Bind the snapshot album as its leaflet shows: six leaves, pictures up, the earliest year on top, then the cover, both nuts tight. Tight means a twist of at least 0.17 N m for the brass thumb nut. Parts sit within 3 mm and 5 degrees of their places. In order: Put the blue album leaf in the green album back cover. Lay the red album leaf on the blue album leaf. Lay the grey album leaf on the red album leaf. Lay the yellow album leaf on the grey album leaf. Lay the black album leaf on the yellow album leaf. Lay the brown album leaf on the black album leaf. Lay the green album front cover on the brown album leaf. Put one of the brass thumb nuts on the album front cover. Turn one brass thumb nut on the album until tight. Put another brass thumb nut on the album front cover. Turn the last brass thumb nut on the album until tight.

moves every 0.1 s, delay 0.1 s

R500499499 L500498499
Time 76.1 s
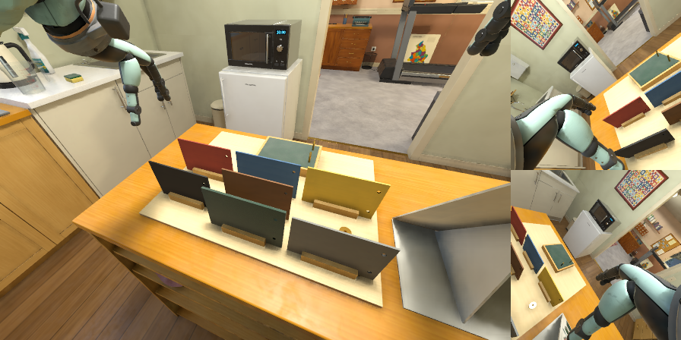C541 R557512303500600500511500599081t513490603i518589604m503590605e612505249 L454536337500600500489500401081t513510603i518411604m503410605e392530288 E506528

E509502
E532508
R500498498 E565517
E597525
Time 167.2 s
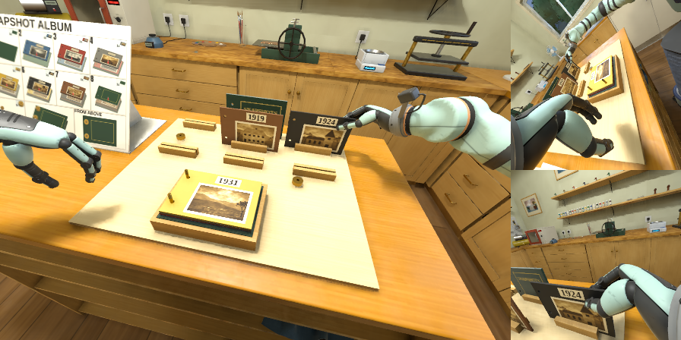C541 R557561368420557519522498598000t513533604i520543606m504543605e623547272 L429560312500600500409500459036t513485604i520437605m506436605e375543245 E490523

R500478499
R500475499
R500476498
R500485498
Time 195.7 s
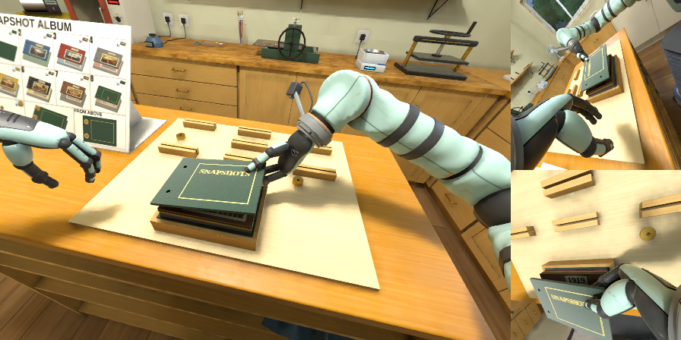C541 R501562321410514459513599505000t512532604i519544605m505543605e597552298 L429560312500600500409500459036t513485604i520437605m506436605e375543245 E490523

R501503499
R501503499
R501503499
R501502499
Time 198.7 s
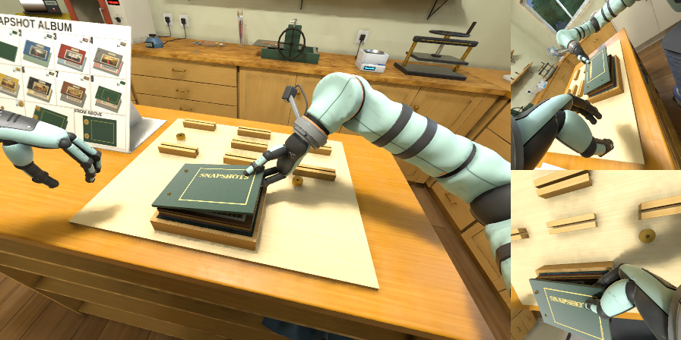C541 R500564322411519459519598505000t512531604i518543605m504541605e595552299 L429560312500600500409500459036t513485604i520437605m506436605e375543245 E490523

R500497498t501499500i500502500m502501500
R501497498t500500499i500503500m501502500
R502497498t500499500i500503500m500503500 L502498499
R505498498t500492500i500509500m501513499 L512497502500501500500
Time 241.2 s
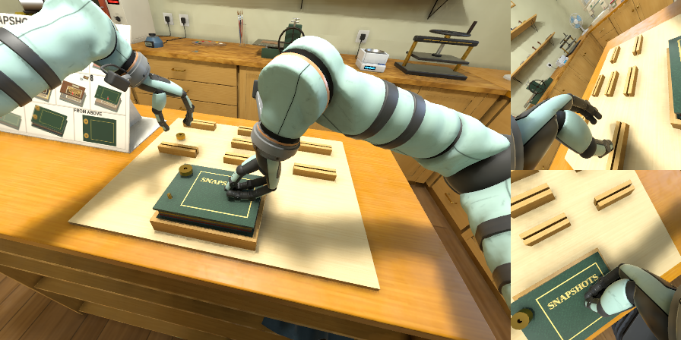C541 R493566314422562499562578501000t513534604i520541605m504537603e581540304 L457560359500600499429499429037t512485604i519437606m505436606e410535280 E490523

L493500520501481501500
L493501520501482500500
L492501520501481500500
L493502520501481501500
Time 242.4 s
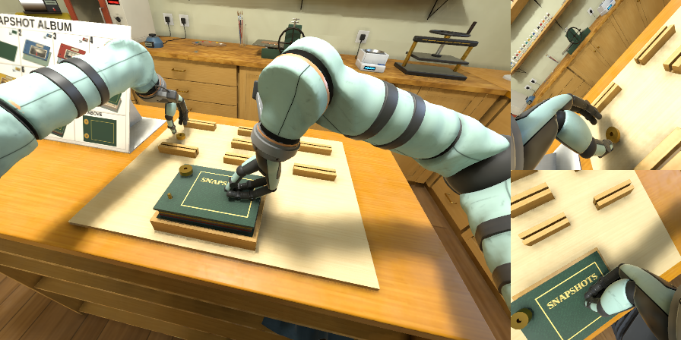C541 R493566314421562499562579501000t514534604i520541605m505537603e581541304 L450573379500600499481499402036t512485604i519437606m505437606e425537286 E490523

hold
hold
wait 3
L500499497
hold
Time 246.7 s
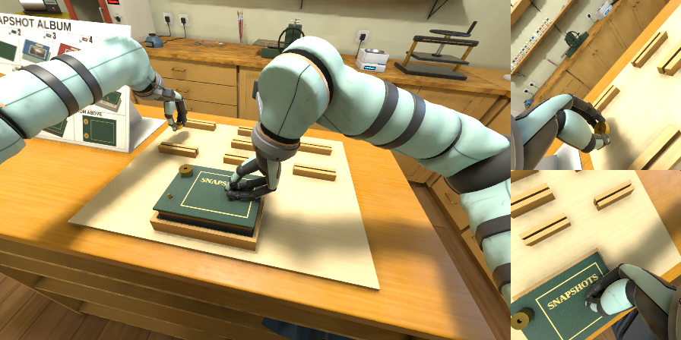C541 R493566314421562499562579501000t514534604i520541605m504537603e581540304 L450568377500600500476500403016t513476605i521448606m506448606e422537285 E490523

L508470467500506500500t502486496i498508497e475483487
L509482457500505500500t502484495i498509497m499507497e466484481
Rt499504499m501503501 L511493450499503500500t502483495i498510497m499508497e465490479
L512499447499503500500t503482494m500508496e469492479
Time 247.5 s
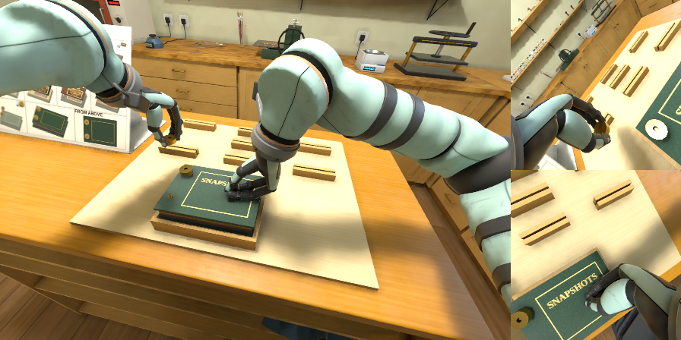C541 R493566314421562499562579501000t514534604i520541605m505537603e581541304 L460558338500600502465502406015t513476605i521448606m506448605e397525268 E490523

L513500448498503500500e488491483
L512500451e489492484
Rm500503502 L511500457499502500500
L508503471
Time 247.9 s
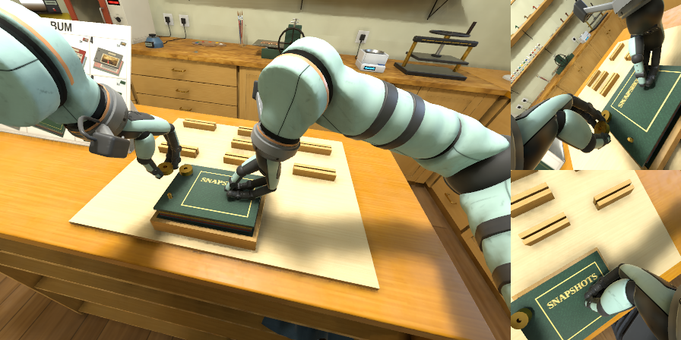C541 R493566314421562499562579501000t514534604i520541605m505537603e581541304 L465558315500600502462502408015t513476605i521448606m506448605e390519258 E490523

L504507485498501500500
Rm500503501 L502507494t501485496m499506498
L501506498t501488497i497508497m499505498
hold
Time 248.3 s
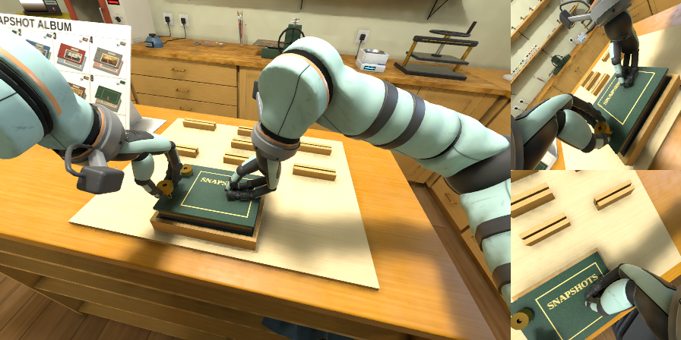C541 R493566314421562499562579501000t514534604i520541605m505537603e581541304 L466561311500600500461500408016t513476605i521448606m505448605e389520257 E490523

hold
Lt501487496
hold
L500499499
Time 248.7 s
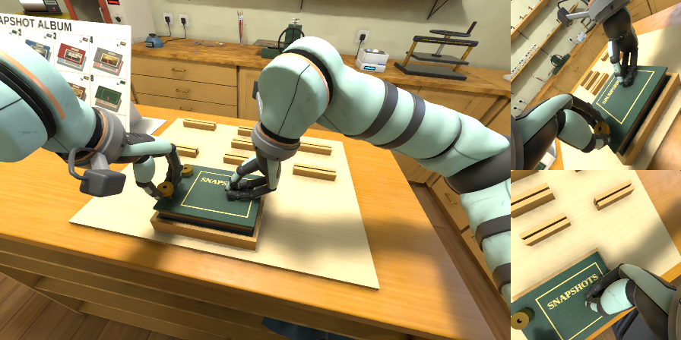C541 R493566314421562499562579501000t514534604i520541605m505537603e581541304 L466562311500600500461500408016t513477605i520448606m505448605e389520258 E490523

hold
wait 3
L501500501
L502501503
L502501502
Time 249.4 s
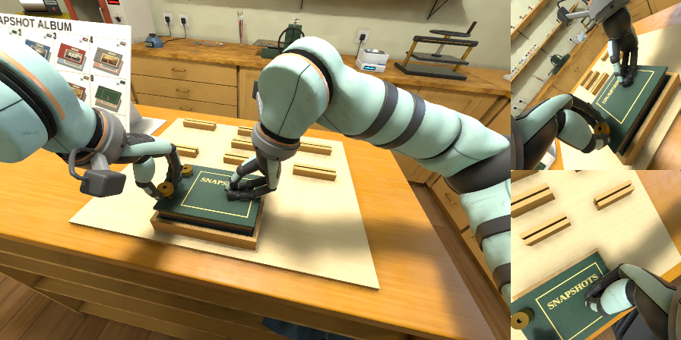C541 R493566314421562499562579501000t514534604i520541605m505537603e581541304 L466562311500600500461500408016t513477605i520448606m505448605e389520258 E490523

L501501500
L500502499
L500503499
L500503499
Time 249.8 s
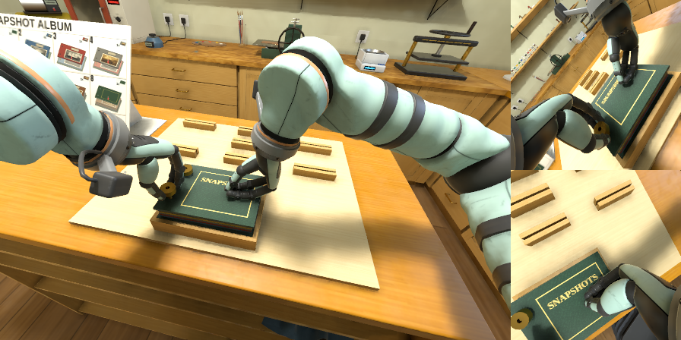C541 R493566314421562499562579501000t514534604i520541605m505537603e581540304 L467563312500600500461500408016t513477605i520448606m505448605e390521259 E490523

L500503499t501486496
Lt501485496
Lt501484496i499509497
Lm500506498
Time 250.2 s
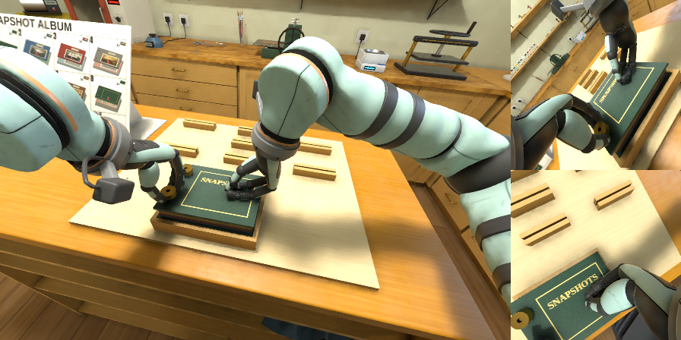C541 R493566314421562499562579501000t514534604i520541605m505537603e581541304 L467565311500600500461500408016t513477605i520449606m505448605e389521259 E490523

Lt501484495
L500500500500502500500t501488497i498507498m500504499
L500500500500513500500t500496499i499502499m500501499
L500499499500524500500t500501500i500499500m500499500
L500500499500528500500t500501500i500499500m500498500
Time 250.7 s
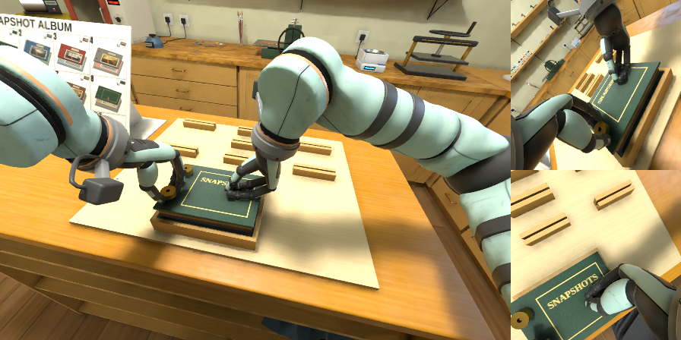C541 R493566314421562499562579502000t514534604i520541605m505537603e581541304 L466565311500600500444500417018t513478605i521447606m505447605e387525258 E490523

L501500500500527499500t499502500i500499500m500498500
L501499500500517499500t499502500i500498500m500497500
Lt499505500i500493500m500495500
L500498499500501500500t499505499i500493500m500494500
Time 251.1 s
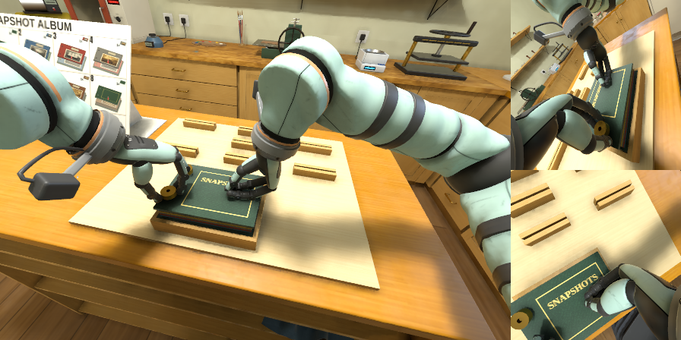C541 R493566314422562499562578501000t514534604i520541605m505537603e581540304 L467565312500600500425500434023t513480605i521446606m505445605e386528258 E490523

Lt500503499
L498498501t500500499
L495498503t500498500m501499500
L496498502
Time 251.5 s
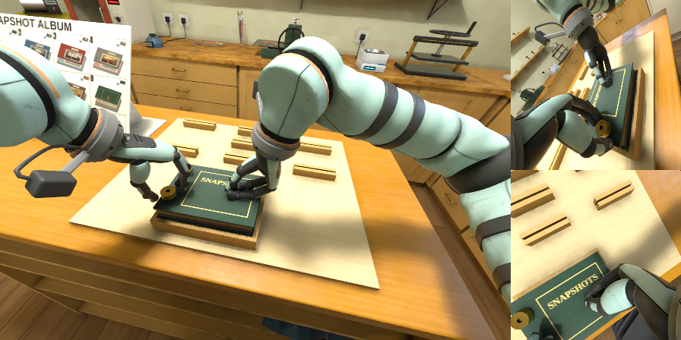C541 R493566314421562499562579501000t514534604i520541605m505537603e581541304 L465565312500600500425500434031t513483604i521439606m505439605e386529258 E490523

hold
hold
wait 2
L499498500
L497498501
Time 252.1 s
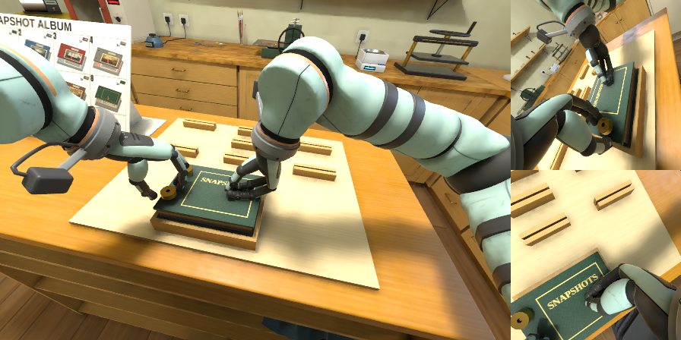C541 R493566314421562499562579501000t514534604i520541605m505537603e581540304 L465565313500600500425500434030t513482604i521439606m506439605e386529258 E490523

L489499500
L484499497
L495499494
L508499491500500501500i499503499
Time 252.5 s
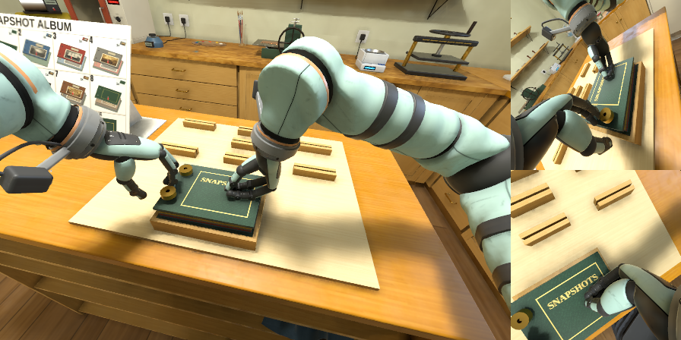C541 R493566314422562499562579501000t514534604i520541605m505537603e581540304 L460565312501600500425501434031t513482604i521437606m506439605e383529255 E490523

L514499487
L515499483i500506499
L511499482i500508499
L510499484i500506499
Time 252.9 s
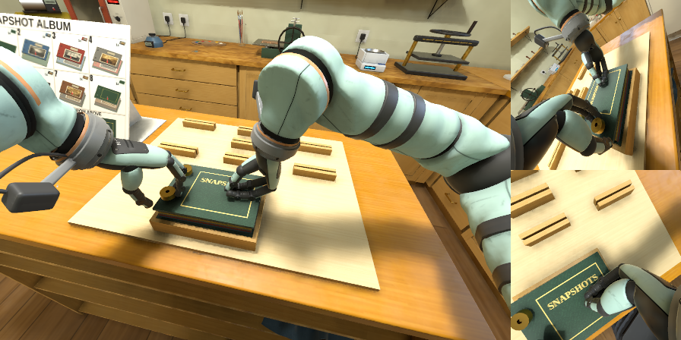C541 R493566314422562499562578501000t514534604i520541605m505537603e581540304 L465565307500600501425500434033t513482604i520439605m505434606e384528255 E490523

L513499501i500501500m500508499
L516499518i500498500
L506499519m500502499
L493499513m500499500
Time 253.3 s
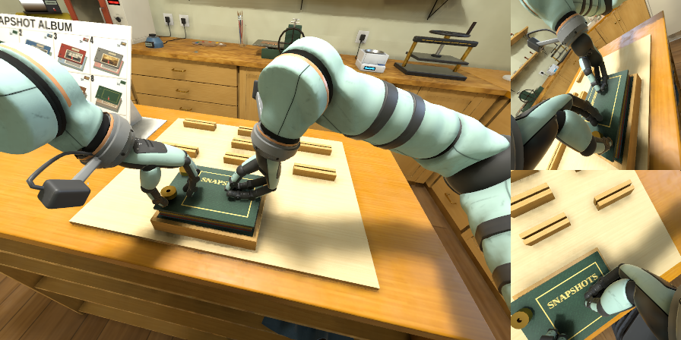C541 R493566314421562499562579501000t514534604i520541605m505537603e581541304 L471565310500600500425499434029t513482604i520440605m505441605e388528260 E490523

L488498513
L487499514
L482500504t495496499
L478499490
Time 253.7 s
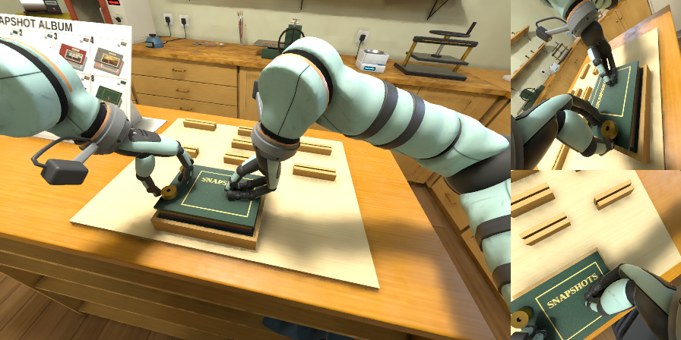C541 R493566314421562499562579501000t514534604i520541605m505537603e581541304 L465565315500600500425500434032t513483605i520440605m506439605e387529261 E490523

L490498486t499499500
L506498488t501500500
L514499487i501502500
L515499484i501505500e502494502
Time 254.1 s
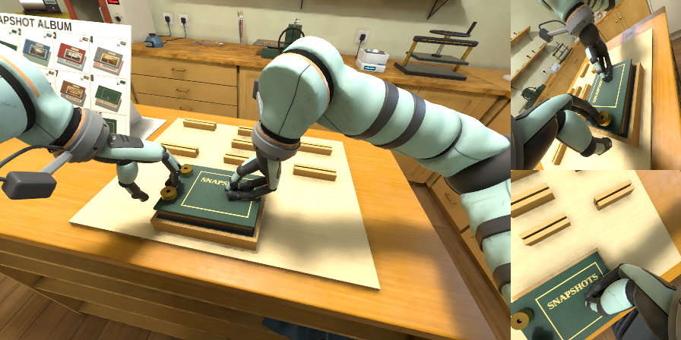C541 R493566314422562499562578501000t514534604i520541605m504537603e581540304 L464565310500600500425500434033t513482604i519434605m506439605e384529255 E490523

L511499482i501507500
L510499484
L514499501i500501500m500508498
L516499518i500499500m500507498
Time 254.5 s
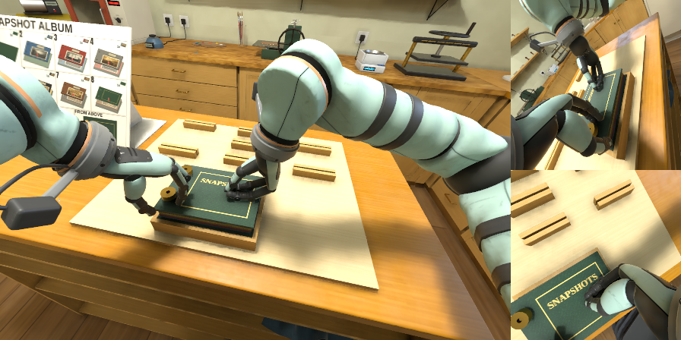C541 R493566314421562499562579501000t514534604i520541605m505538603e581541305 L469565307500600500425500434030t513482604i520441605m505438605e386527258 E490523

L505499520m500502500
L492499514m500499501
L488499512
L488499513t495498500m500499500
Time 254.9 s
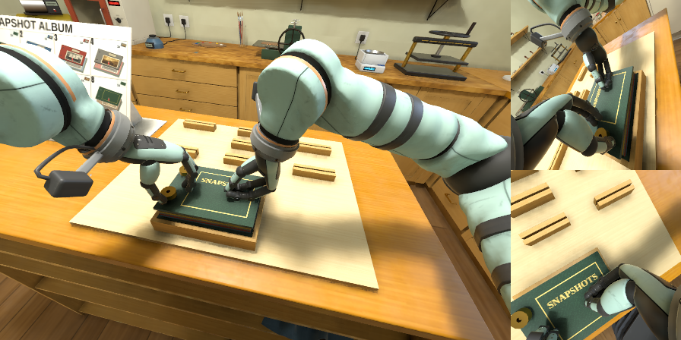C541 R493566314421562499562579502000t514534604i520541605m505537603e581541305 L468565314500600500425500434033t517485605i520440605m505440606e388529261 E490523

L482499504t494496500
L478499491
L490499486t500499500
L506499487
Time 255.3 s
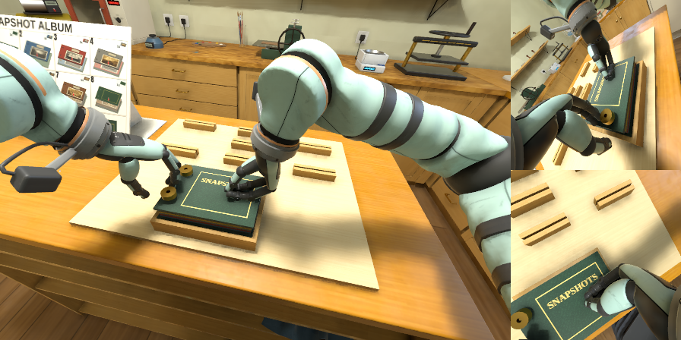C541 R493566314422562499562578501000t514534604i520541605m505537603e581541304 L461565312500600501425500434031t511482604i520437606m505439605e384530256 E490523

L514499487
L515499484i501505499
L511498482i501507499
L510499485i500505499
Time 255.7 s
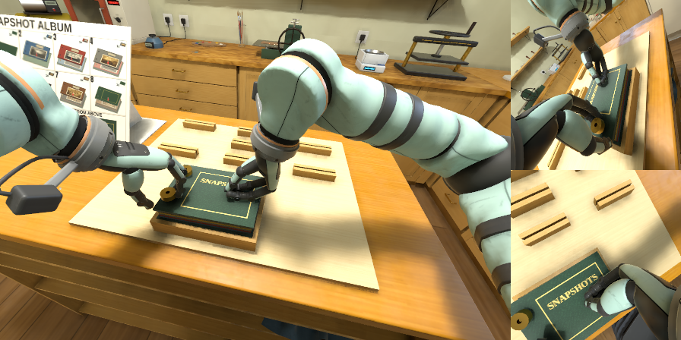C541 R493566314421562499562579501000t514534604i520541605m504537603e581541304 L465565307500600501425500434033t512481604i520438605m505434606e384529256 E490523

L514499501i500501500m500508498
L516499517i500499500m500507498
L505499520m500502500
L492499514m500499500
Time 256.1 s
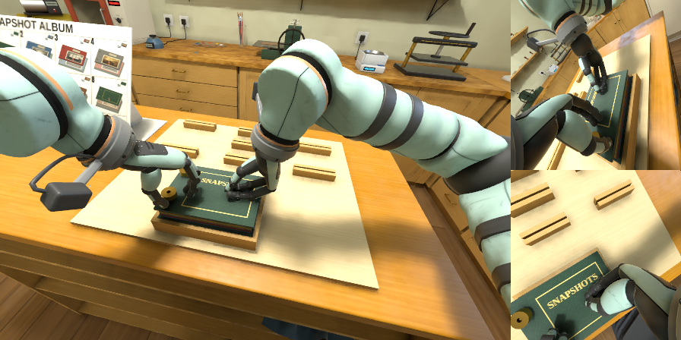C541 R493566314421562499562579501000t514534604i520541605m505537603e581541304 L471565310500600500425500434029t512481604i520440605m505441604e388528261 E490523

L488499513t499500500m500498501
L488499514t495498499
L482499503t495496499
L478499490
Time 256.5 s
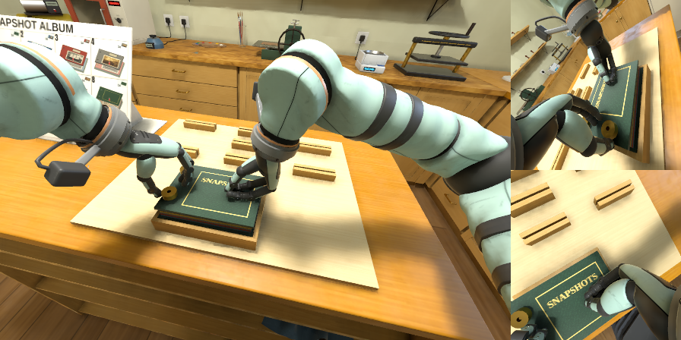C541 R493566314421562499562579501000t514534604i520541605m505537603e581541304 L464566315500600500425500434031t512483604i520440605m505439605e386530259 E490523

L490499486t500499500
L506498488
L514499487i500503500
L515499484
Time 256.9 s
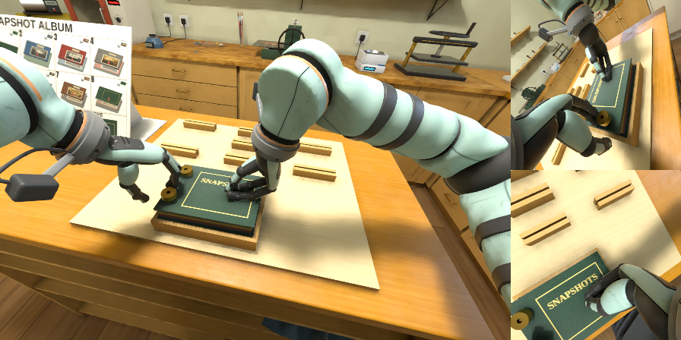C541 R493566314422562499562579501000t514534604i520541605m504537603e581541304 L464566310500600500425500434033t512482604i520434605m505439606e384530256 E490523

L511499482i501507500
L510499484i500505500m501504499
L514499501i500501500m501508498e508497511
L516499518i500499500m500507498
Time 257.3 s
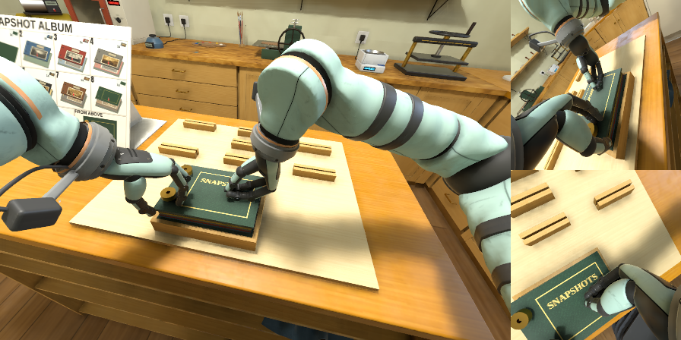C541 R493566314421562499562579501000t514534604i520541605m505537603e581541305 L469565307500600500425500434030t512482604i520441605m506438605e386528258 E490523

L506499520m500502500
L493499514m500499500
L488499512
L489499514m500499500
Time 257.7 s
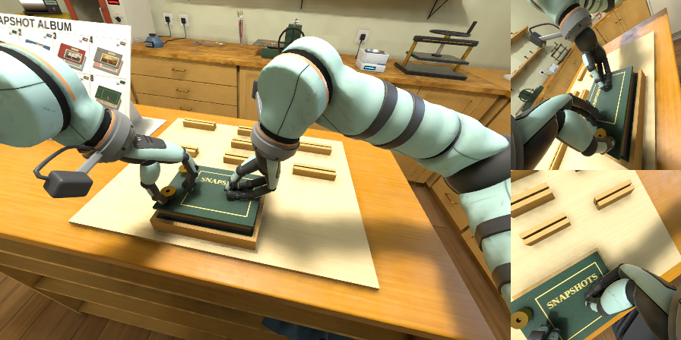C541 R493566314421562499562579502000t514534604i520541605m505537603e581541305 L468565314500600500425500434033t517485605i520440605m506440605e388529261 E490523

L492499504t495496500
L495499491t496495500
L497499489t499498500
Lt501500500
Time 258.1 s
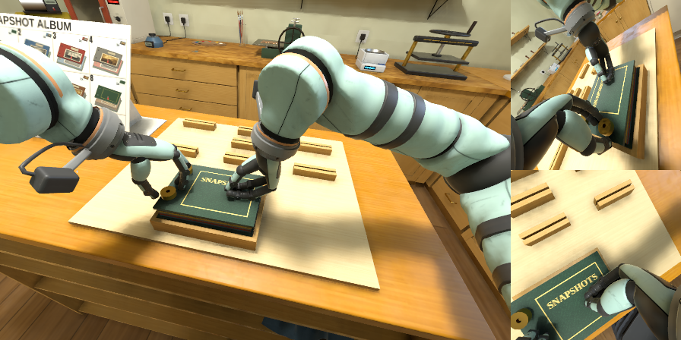C541 R493566314422562499562579501000t514534604i520541605m505537603e581540304 L465565313500600500425500434029t511481605i520440605m506440605e386529259 E490523

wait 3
L501498499
hold
L501498500
hold
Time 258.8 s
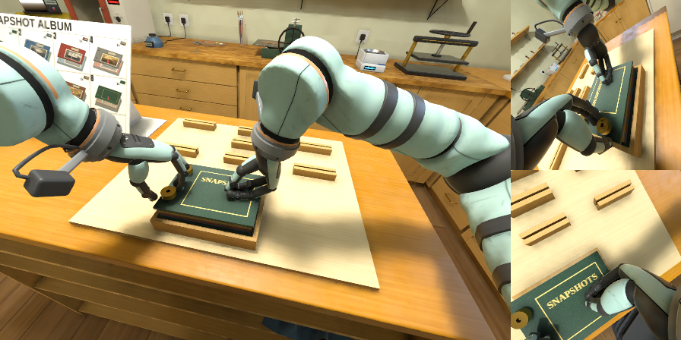C541 R493566314422562499562579501000t514534604i520541605m505537603e581540304 L465565312500600500425500434030t513482605i520440605m506439605e386529258 E490523

hold
hold
L499499501
L496499502
L489499500
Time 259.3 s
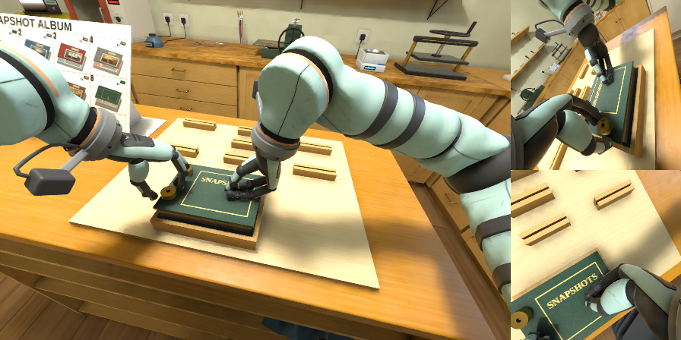C541 R493566314421562499562579501000t514534604i520541605m505537603e581540304 L465565313500600500425500434030t513482605i520440605m506439605e386529258 E490523

L485499497
L495499494
L508499491
L514499487i500504499
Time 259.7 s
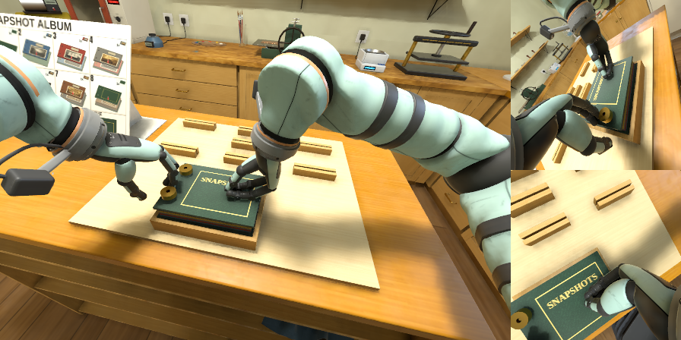C541 R493566314422562499562578501000t514534604i520541605m505537603e581540304 L461565312500600500425500434032t513482605i520436606m506439605e384529255 E490523

Rt499504499m501503501 L514499484i500506499
L511498482i500507499
Rt500503499 L510499484i500505499
Rm500504502 L514499501i500501500m500507499
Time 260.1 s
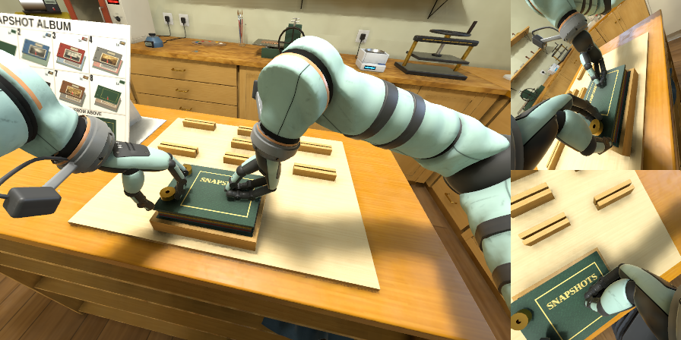C541 R493566314422562499562579501000t514534604i520541605m505537603e581540304 L466565306500600501425500434032t513482605i520441605m506434606e384528256 E490523

L516499518i500498501m500506499
L505499520m500501500
Rm500503501 L492499514i500499500
L488498512501500499500
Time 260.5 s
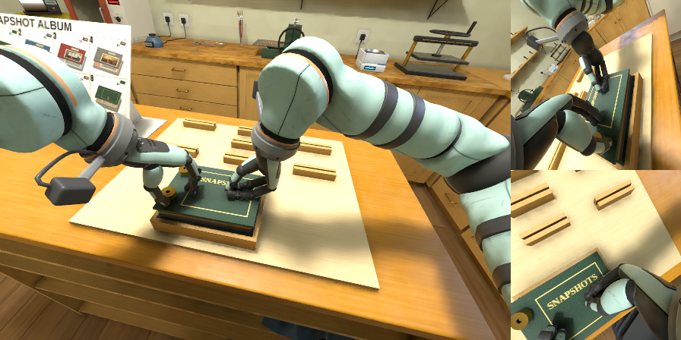C541 R493566314421562499562579501000t514534604i520541605m505537603e581540304 L470565311500600500425499434031t516483605i520439606m506440605e388529261 E490523

L488499513t495498500
L482500504t494496499
L478499491t496496499
L490498486t500499500
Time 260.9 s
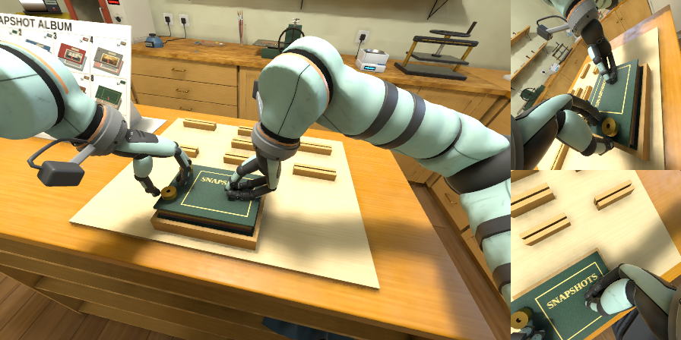C541 R493566314421562499562579501000t514534604i520541605m504537603e581540304 L464565315500600500424500434031t512483605i520440605m506440605e386530259 E490523

L506498487t501500500
L514499487
L515499484i501505500
L511499482i501507500
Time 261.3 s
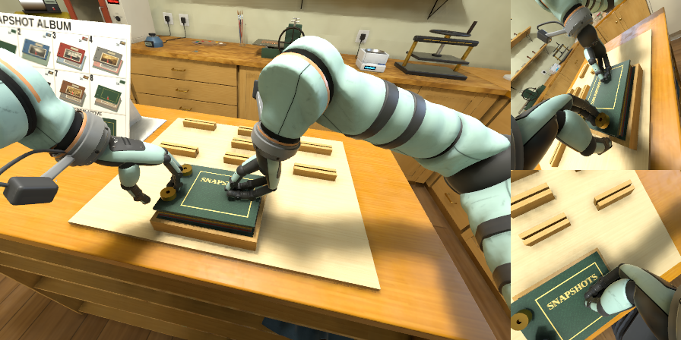C542 R493566314422562499562578501000t514534604i520541605m504537603e581540304 L464565310500600501425501434032t512482604i519434606m506440605e384529255 E490523

L510499485
L514499501i500501500m500507499
L516499518i500499500m500506499e516498520
L505499519m500501500e510500512
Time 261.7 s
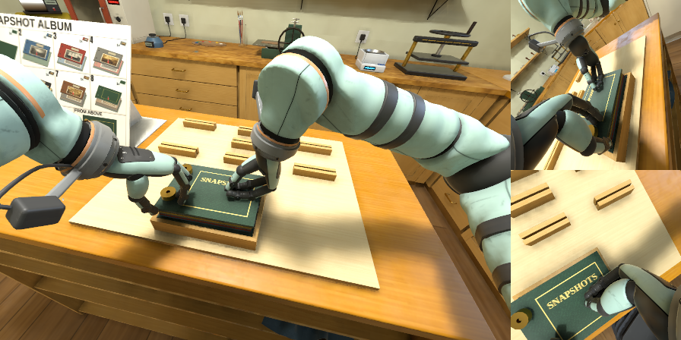C541 R493566314422562499562578501000t514534604i520541605m505537603e581541304 L469565306500600501425501434029t512482604i520441606m506439606e386529258 E490523

L492498514e500505502
L488499513
L488499513
L482499504t495496500
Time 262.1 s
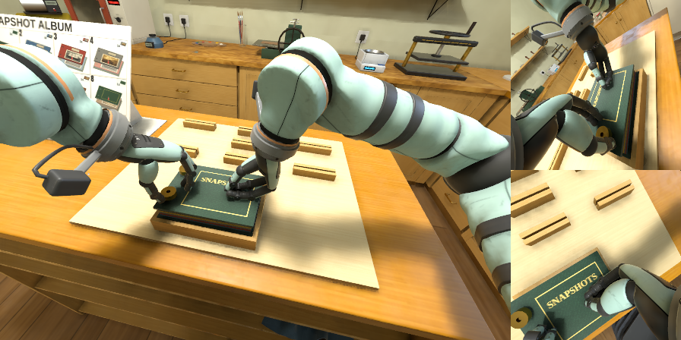C541 R493566314421562499562579502000t514534604i520541605m505537603e581541305 L468565314500600500425500434033t516486605i520440606m506440605e387529261 E490523

Rt499504499m501502501 L478499491t497496500
L490499486t500499500
L506499487
Rt500503499m500503501 L514499487
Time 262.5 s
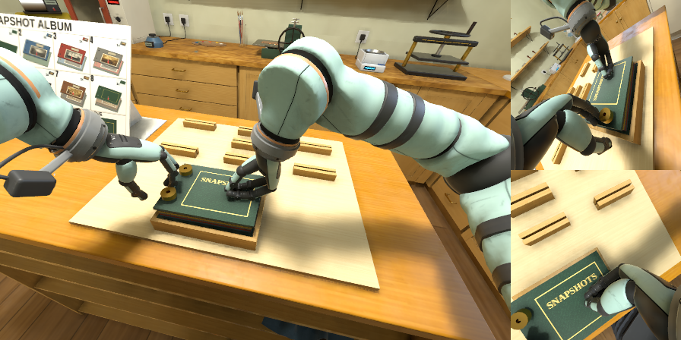C541 R493566314422562499562578501000t514534604i520541605m505537603e581541304 L461566312501600501425501434031t512482605i519436606m506440605e384530255 E490523

L515499484i501506499
Rm500504502 L511498483i500507499
L510499484i500505499
L514499500i500501500m500507498
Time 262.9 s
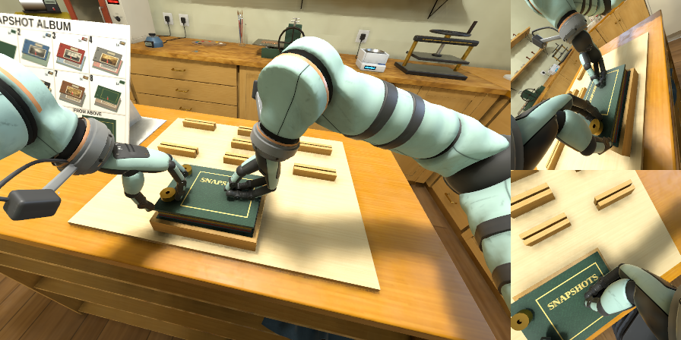C541 R493566314421562499562579501000t514534604i520541605m505537603e581540304 L466565307500600501425501434033t512482605i520440605m505434607e384528255 E490523

L517499517i500499500m500507498
L506499519m500502499
L492499514m500499500
L488499513
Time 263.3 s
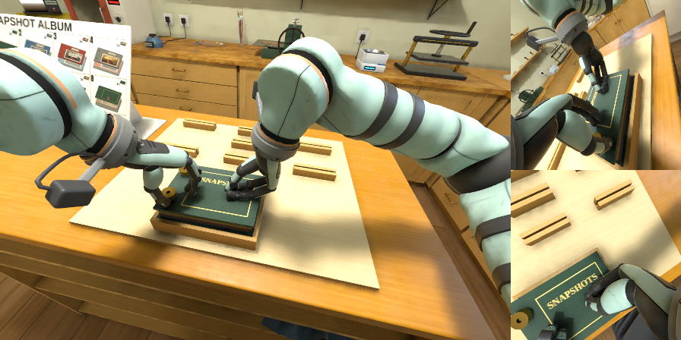C541 R493566314421562499562579501000t514534604i520541605m505537603e581541304 L470566311500600500424500434030t516483605i520440605m505441605e387529260 E490523

L488499514
L482499504t494496499
L477499491t496495499
L489499486t499499499
